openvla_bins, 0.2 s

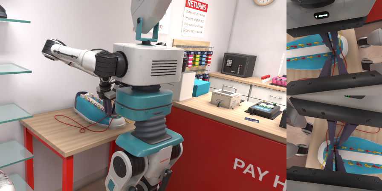R -186 105 1479, -39 91 15, -72 -40 57, 7. L -216 103 1440, -1 82 57, 71 40 -57, 20. Base. Camera 1357, 10 -96 -26

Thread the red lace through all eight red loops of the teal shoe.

135 123 133 125 126 131 0 135 119 130 126 127 130 41 128 128 128
